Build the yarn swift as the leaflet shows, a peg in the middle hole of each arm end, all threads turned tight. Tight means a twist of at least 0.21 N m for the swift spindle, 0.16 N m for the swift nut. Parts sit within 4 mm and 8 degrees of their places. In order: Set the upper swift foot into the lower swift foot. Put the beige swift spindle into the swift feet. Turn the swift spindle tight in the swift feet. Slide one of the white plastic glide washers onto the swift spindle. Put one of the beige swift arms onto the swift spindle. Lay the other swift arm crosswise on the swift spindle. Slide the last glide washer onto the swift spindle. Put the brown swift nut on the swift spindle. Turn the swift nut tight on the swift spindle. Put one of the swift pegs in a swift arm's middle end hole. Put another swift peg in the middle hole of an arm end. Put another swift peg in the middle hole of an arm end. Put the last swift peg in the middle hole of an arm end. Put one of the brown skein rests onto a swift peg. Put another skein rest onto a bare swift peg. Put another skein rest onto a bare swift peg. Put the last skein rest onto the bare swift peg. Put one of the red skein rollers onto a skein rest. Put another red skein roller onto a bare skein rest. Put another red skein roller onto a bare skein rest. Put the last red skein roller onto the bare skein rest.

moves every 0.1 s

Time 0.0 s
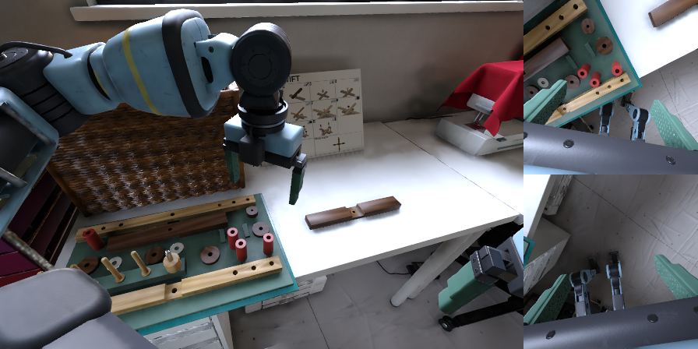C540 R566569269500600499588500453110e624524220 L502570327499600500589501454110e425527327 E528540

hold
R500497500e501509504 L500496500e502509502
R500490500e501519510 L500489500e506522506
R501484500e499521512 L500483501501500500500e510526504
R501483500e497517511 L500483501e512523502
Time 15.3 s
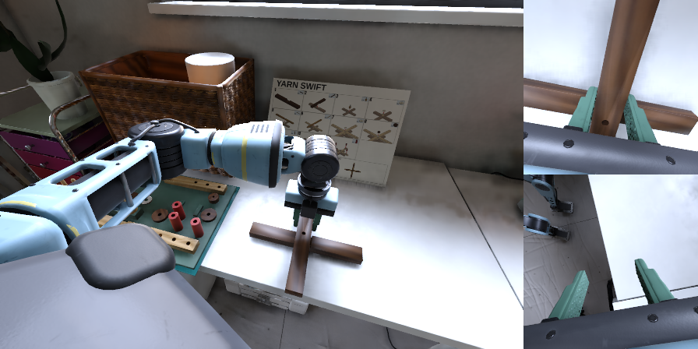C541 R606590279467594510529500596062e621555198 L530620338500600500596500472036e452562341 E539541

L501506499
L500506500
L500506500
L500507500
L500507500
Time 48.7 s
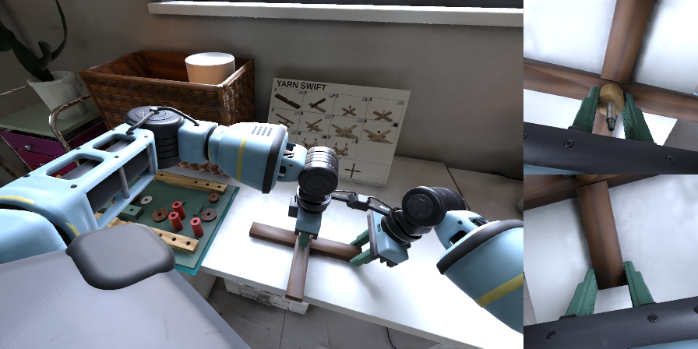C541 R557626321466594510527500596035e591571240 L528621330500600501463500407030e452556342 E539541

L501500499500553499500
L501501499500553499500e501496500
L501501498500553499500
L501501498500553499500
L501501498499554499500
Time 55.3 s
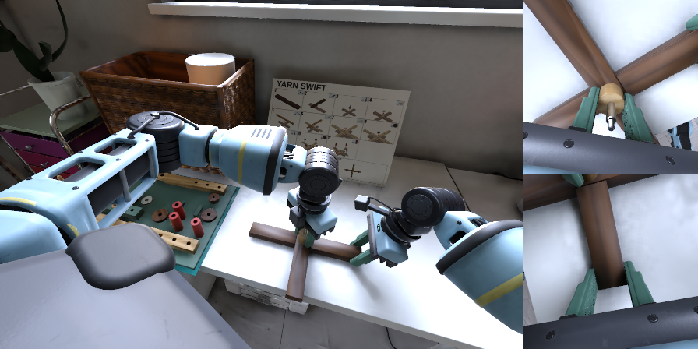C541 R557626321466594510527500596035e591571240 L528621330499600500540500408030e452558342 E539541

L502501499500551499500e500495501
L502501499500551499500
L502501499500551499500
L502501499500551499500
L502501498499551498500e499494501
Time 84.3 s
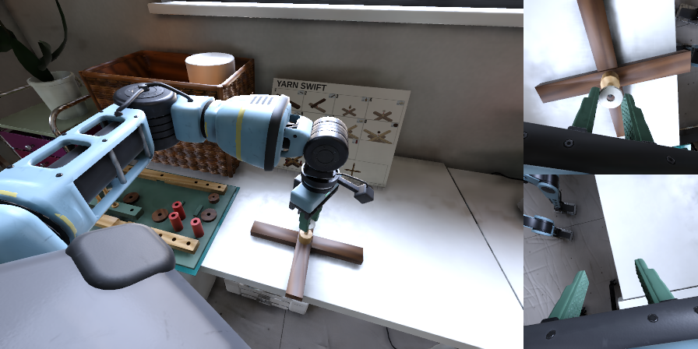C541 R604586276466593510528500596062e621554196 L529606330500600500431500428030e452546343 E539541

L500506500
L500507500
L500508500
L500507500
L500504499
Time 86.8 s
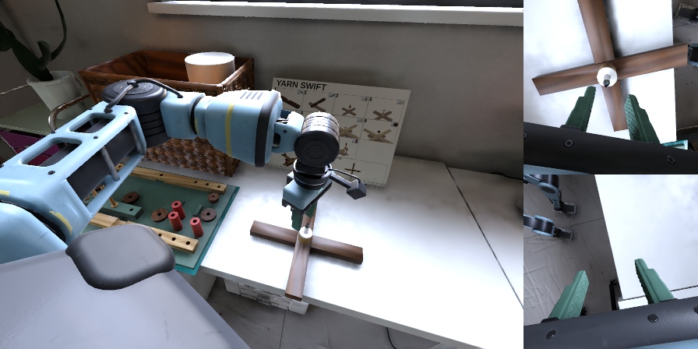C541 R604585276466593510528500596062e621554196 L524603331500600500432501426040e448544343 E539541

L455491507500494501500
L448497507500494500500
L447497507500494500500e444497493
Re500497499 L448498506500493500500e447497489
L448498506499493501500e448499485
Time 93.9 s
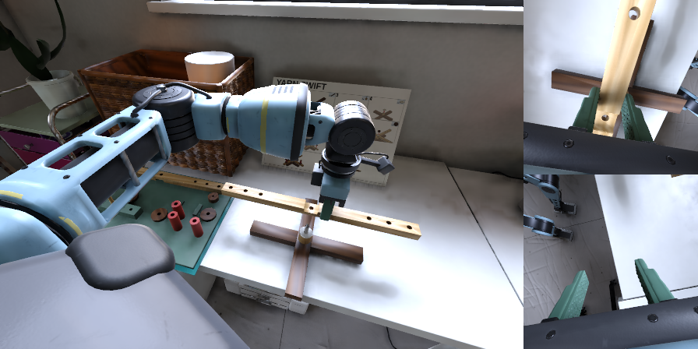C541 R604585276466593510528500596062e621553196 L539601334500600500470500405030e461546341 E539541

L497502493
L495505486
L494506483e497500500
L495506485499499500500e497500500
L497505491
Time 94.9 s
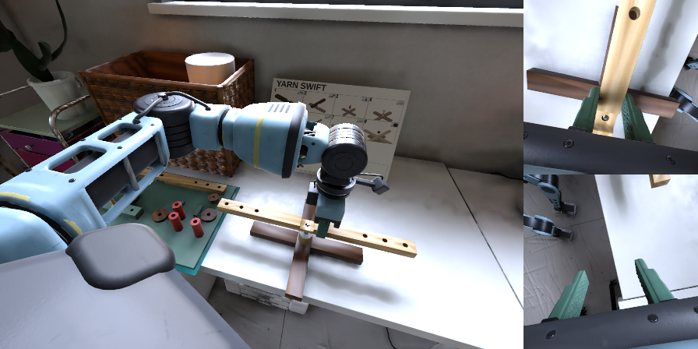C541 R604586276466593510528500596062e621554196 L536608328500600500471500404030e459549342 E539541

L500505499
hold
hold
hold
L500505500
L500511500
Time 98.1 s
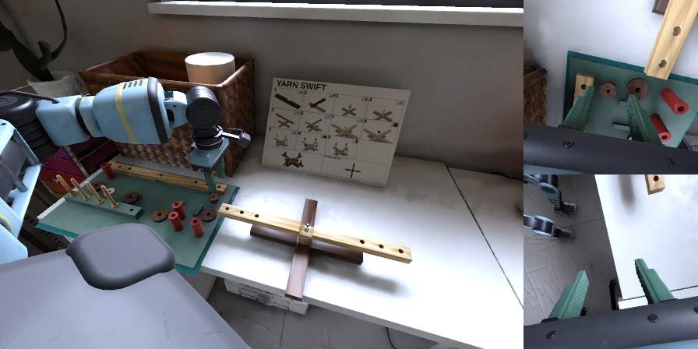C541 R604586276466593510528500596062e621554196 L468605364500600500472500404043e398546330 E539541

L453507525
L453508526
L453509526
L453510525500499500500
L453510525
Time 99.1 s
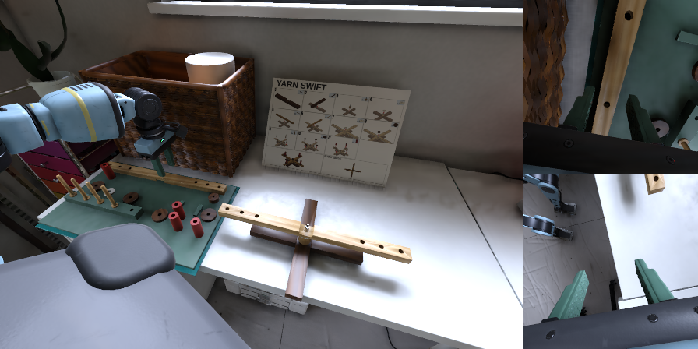C541 R604586276466593510528500596062e621554196 L426614387500600500472500404043e386547321 E539541

hold
L501513499
L502524499
L502524499
L501517500
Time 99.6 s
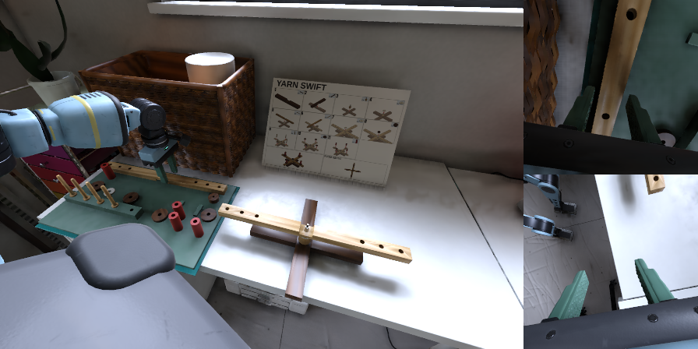C541 R604586276466593510528500596062e621554196 L427621387500600500472500404043e387548322 E539541

L500508500
hold
L500500500
hold
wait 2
L500500500500500500460
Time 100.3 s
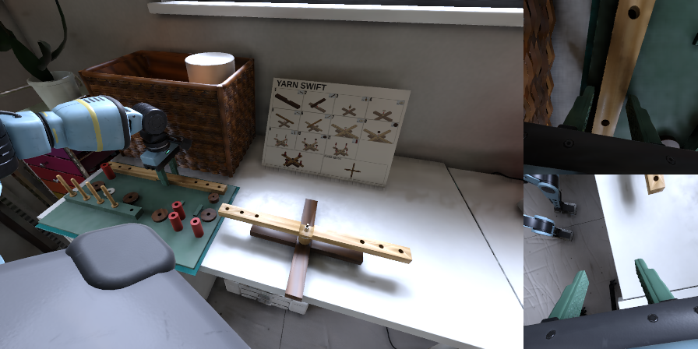C541 R604586276466593510528500596062e621554196 L427624387500600500472500404042e388548323 E539541

L500500500500500500460
L500500500500500500464
hold
L500492500
L500478500
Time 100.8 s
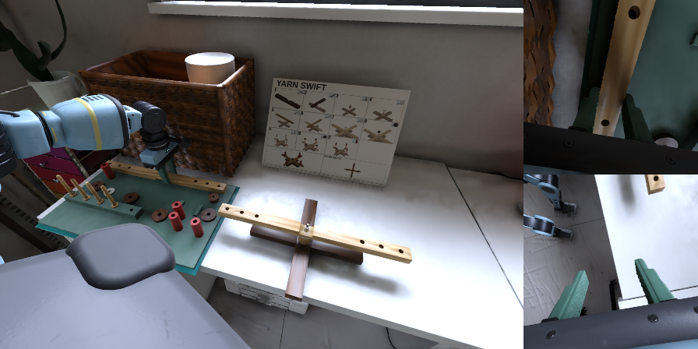C541 R604586276466593510528500596062e621554196 L427621387500600500472500404030e387548322 E539541

L502465498
L506459495
L516464488
L529476477
L538484470
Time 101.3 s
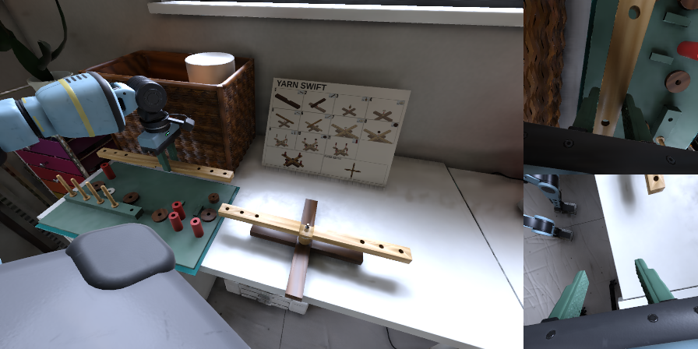C541 R604586276466593510528500596062e621554196 L436604379500600500473500404030e385545320 E539541

L542487469
L542488470499498499500
L541489472499495499500
L537490476499491500500
L532491481500486500500
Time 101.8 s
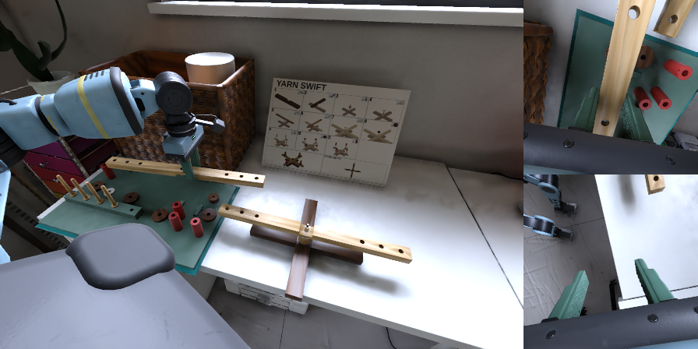C541 R604586276466594510528500596062e621554196 L458598364500600500483500401030e390546324 E539541

L528493484500483500500e513498511
L526495486500482500500
L526498487500482500500
L527501486499483499500
L527502487499482499500
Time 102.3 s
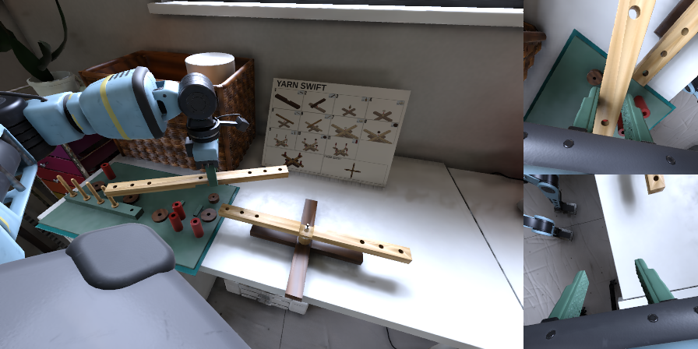C541 R604586276466594510528500596062e621554196 L472597357500600500518500402030e398546330 E539541

L527503488500482500500
L528503488500482500500
L528503488500483500500
L528503488500483500500e523500511
L528503489500482500500
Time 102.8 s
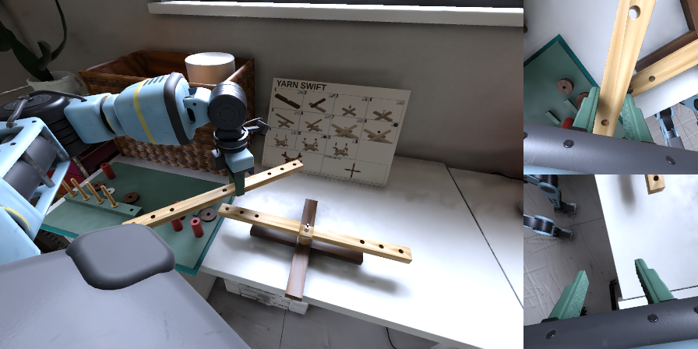C541 R604586276466594510528500596062e621553196 L488598350500600500550500414030e410548336 E539541

L528502490499482500500
L528502490499482500500
L528502491500482500500
L528503491500482500500
L529503491500482499500
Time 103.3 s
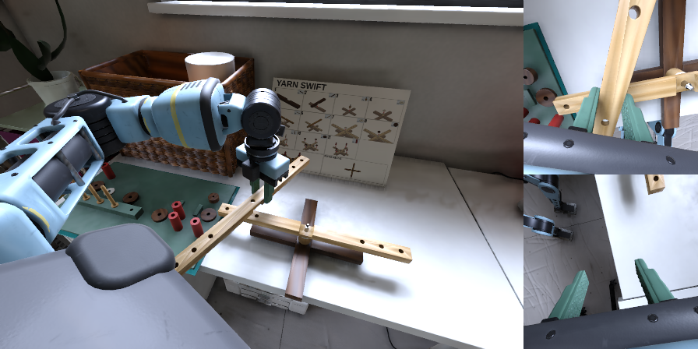C541 R604585276466594510528500596062e621554196 L503600345499600500577500436030e424549341 E539541

L530503492500482499500e528500505
L530502493500483500500
L529502493500483500500
L529503493500484500500
L530503494500486500500
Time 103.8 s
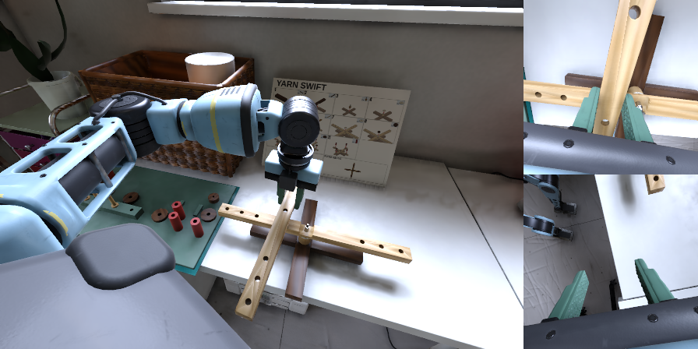C541 R604586276466594510528500596062e621554196 L520602341500600500594500465030e440551343 E539541

L523502495500492500500
L511500497500497500500
hold
hold
hold
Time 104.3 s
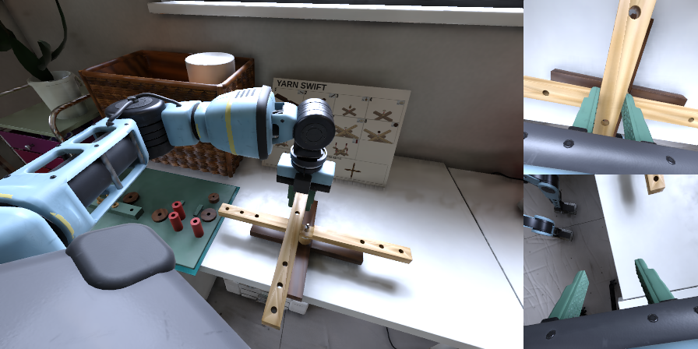C541 R604586276466594510528500596062e621554196 L524602340500600500595501470030e447551343 E539541

L506504498499500500500
L513509496
L516511495500499500500
L514509495
L508507497
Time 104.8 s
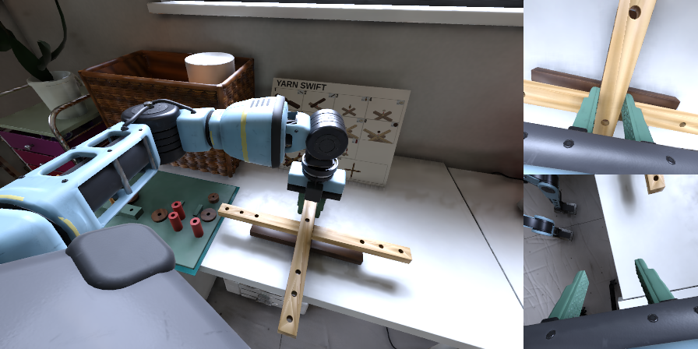C541 R604586276466593510528500596062e621554196 L531607338499600500596500471030e452554342 E539541

L503505499
L500505500
L499506500
L499506500
L500506500e499499500
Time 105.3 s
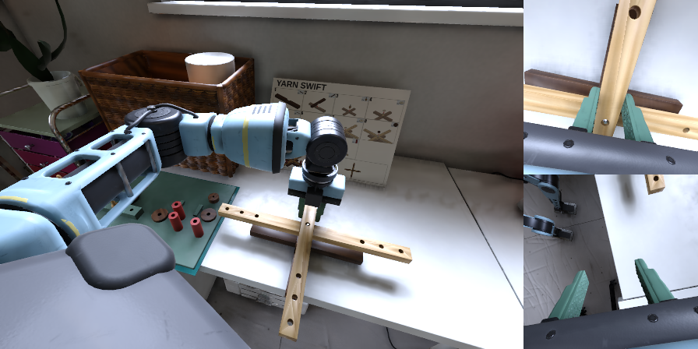C541 R604586276466593510528500596062e621554196 L531610338500600500596500471030e453555342 E539541

L500506500
L500506499
hold
L500501500
hold
hold
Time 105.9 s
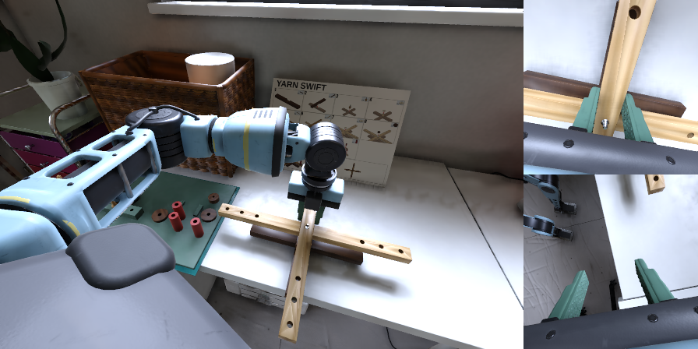C541 R604586276466593510528500596062e621554196 L531612338500600500596500471030e453556342 E539541

L500502500
L500505500
hold
hold
hold
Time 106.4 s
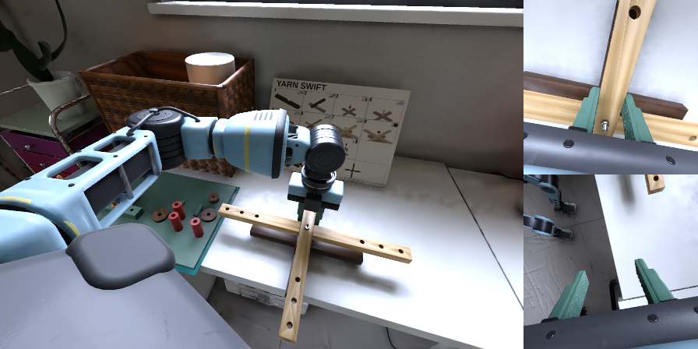C541 R604586276466593510528500596062e621554196 L531614338500600500596500471030e453557342 E539541

L500501500500500500512
hold
hold
hold
L498492500
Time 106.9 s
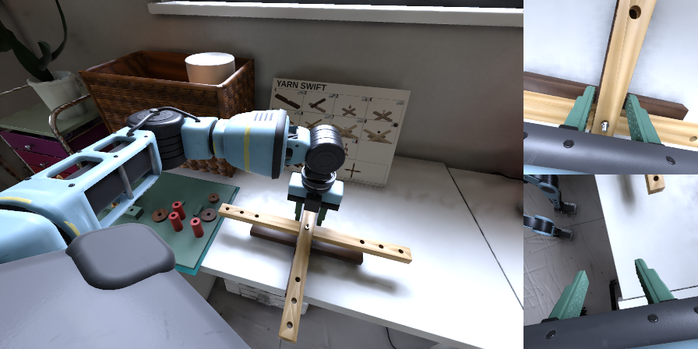C541 R604586276466593510528500596062e621554196 L531614338499600500596500471042e453557342 E539541

L495479501500499500500
L483476505500498500500
L464486509500496500500
L450495512500495500500
L446497512500495500500e446493498
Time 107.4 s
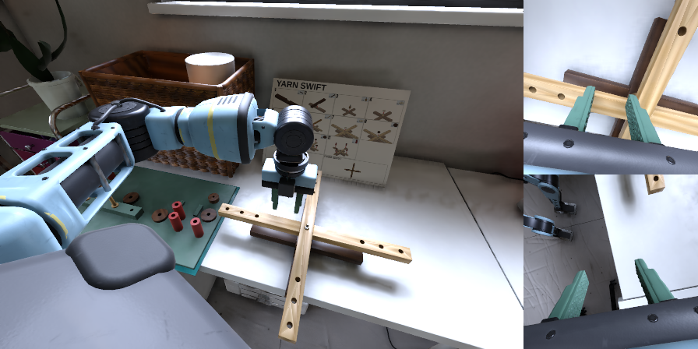C541 R604586276466593510528500596062e621554196 L514606342500600500597500477042e439553343 E539541

L447497512500495500500
L448497512500494500500
L448498513500494501500
L447499513499495501500
L447499513499495500500
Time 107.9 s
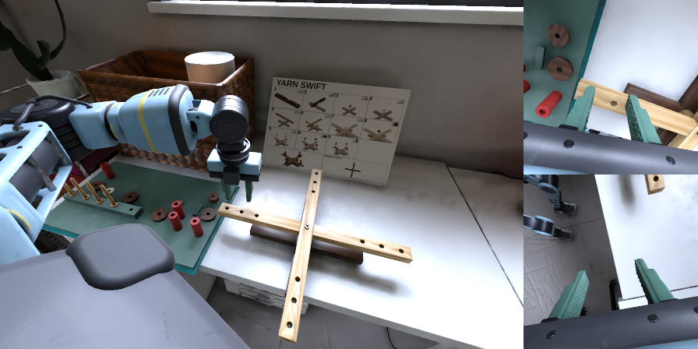C541 R604585276466593510528500596062e621553196 L484604349500600500599500487042e410550336 E539541

L448499512500494500500
L448500512500494501500
L447502513500495501500
L447503513500495501500
L448503513500494500500
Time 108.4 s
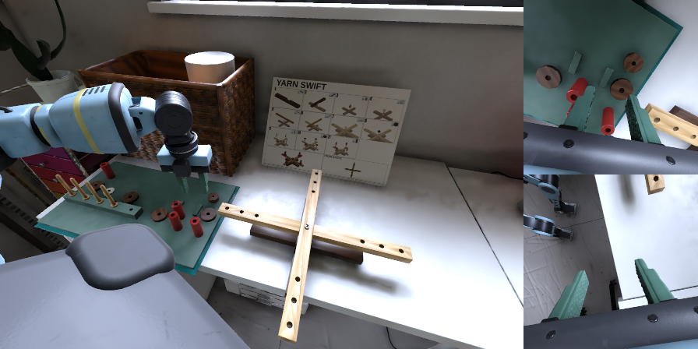C541 R604585276466593510528500596062e621553196 L455605356500600500600500497042e387546322 E539541

L448503513500494500500
L448504513500495501500
L447505513500495501500
L448506513501494500500
L448507513501494500500e484497478
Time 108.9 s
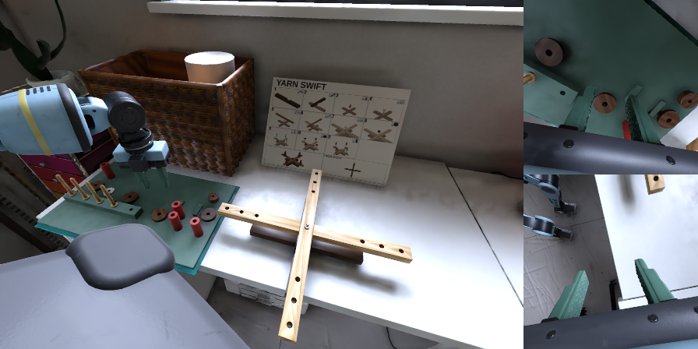C541 R604585276466593510528500596062e621554196 L426608363500600500600500508042e374541308 E539541

L448508513500495501500
L449508513500495500500
L448509512500495500500
L447508513500494501500
L448509513500494501500
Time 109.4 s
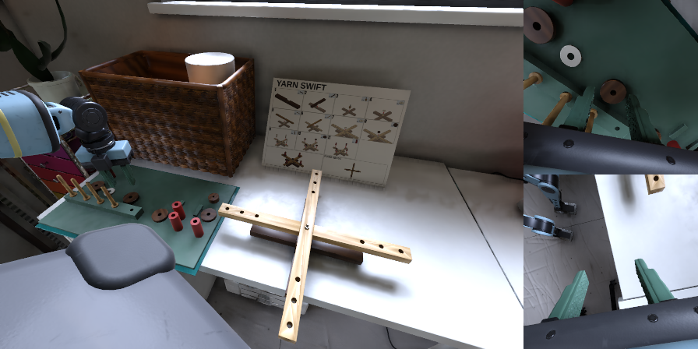C541 R604586276466593510528500596062e621554196 L397613370500600499598500519042e370540300 E539541

L453508512500496500500e498502496
L459507510501497500500
L472506507501498501500
L488503502
hold
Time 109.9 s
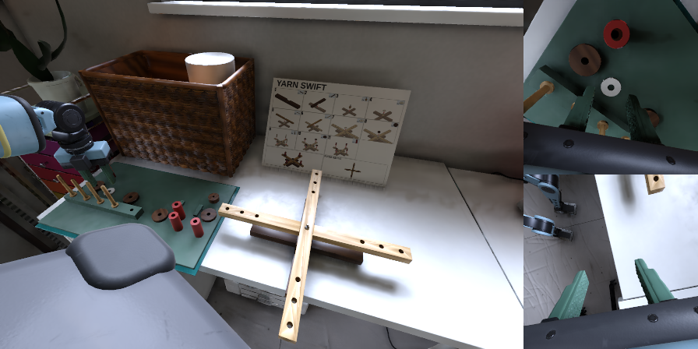C541 R604586276466593510528500596062e621554196 L382616374500600500597500522042e369541300 E539541

hold
hold
L500511500
L500522499
L501522499
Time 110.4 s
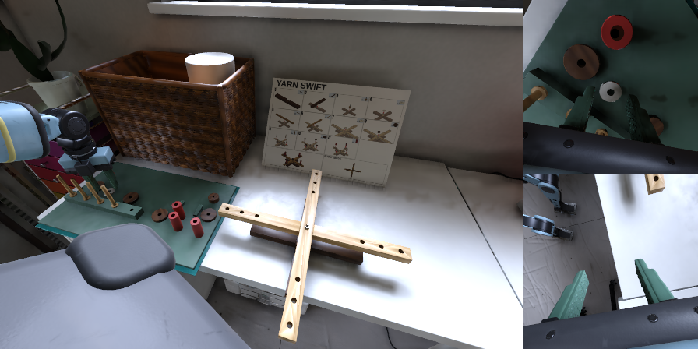C541 R604586276466593510528500596062e621554196 L382622374500600500597500522042e370541301 E539541

L500515499
L500507500
L500502500
hold
hold
L500500500500500500460
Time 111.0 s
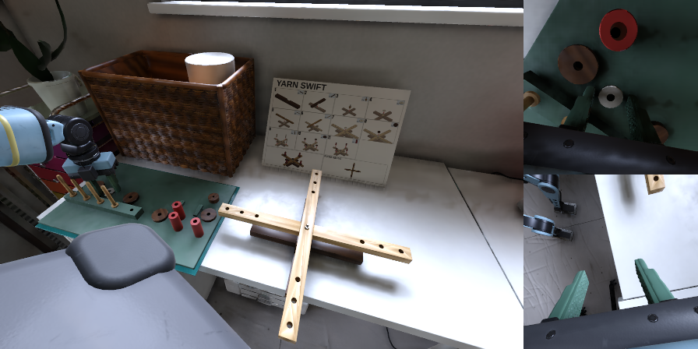C541 R604586276466593510528500596062e621554196 L382625374500600500597500522042e370542302 E539541

L500500500500500500460
L500500500500500500462
hold
L500498500
L500488500
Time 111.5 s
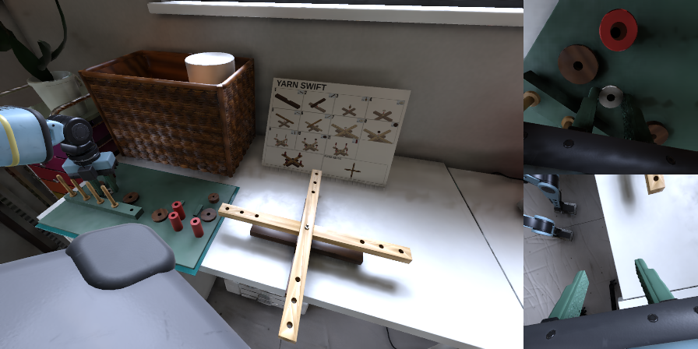C541 R604586276466593510528500596062e621554196 L382624374500600500597500522030e370542302 E539541

L504478499
L517475496
L532477492e497501495
L545482489
L551488487
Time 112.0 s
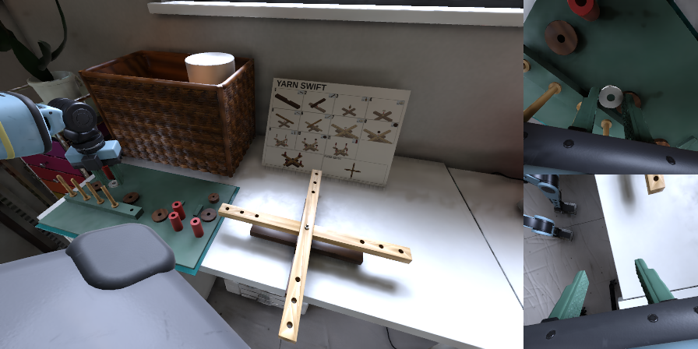C541 R604586276466594510528500596062e621554196 L395613371499600501597500523030e369541299 E539541

L552491486
L553491486499500499500
L552491487
L552491487
L552491486
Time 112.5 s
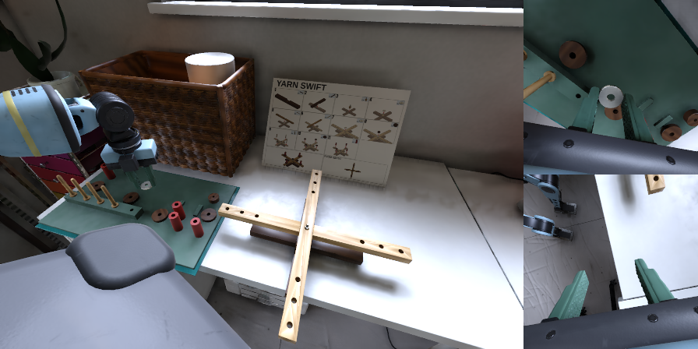C541 R604586276466594510528500596062e621554196 L424607363500600500597500523030e373541305 E539541

L552492486
L553493486
L553493486
L553494487
L553495487
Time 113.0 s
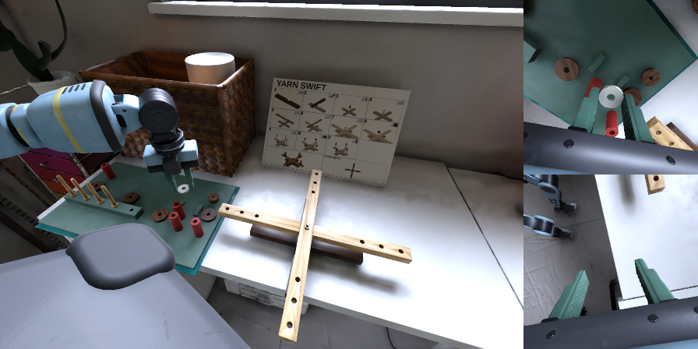C541 R604586276466594510528500596062e621554196 L453603355499600500597501523030e384545319 E539541

L553497486e532506529
L553497486500500499500
L553497487
L552499487
L553500487
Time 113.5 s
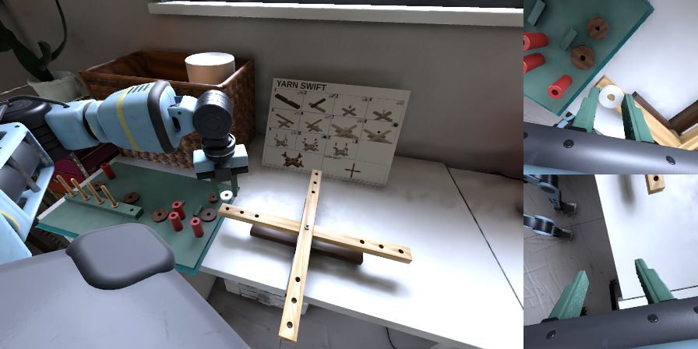C541 R604586276466594510528500596062e621554196 L482602348500600500597500523030e406549335 E539541

L553500487e548505519
L553500486e550502516
L553501486e551501513
L552502487
L551501487
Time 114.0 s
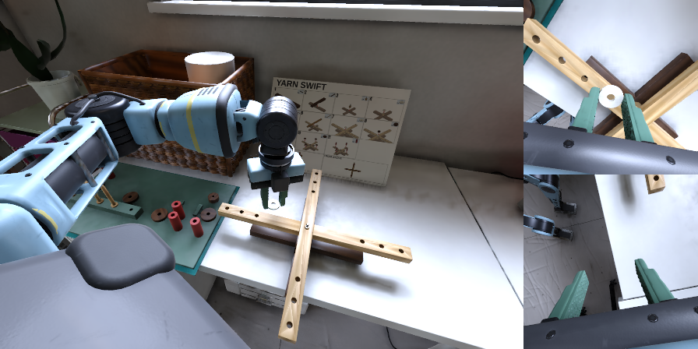C541 R604585276466594510528500596062e621553196 L512601340499600500597501523030e434551343 E539541

L545501489
L536502491
L520501495500500499500
hold
L500500500
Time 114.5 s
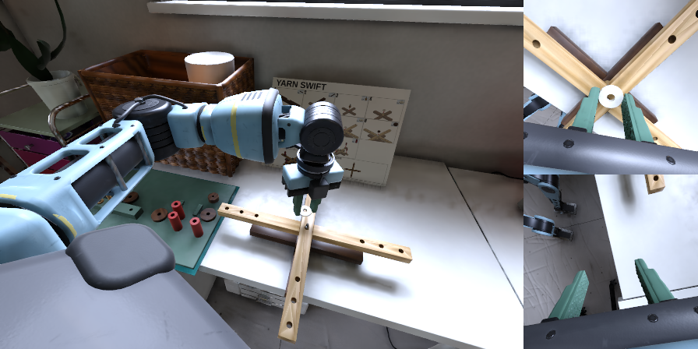C541 R604585276466593510528500596062e621553196 L527602336500600500597500523030e449552343 E539541

hold
L500500499
L501503494
L502505488
L503506486
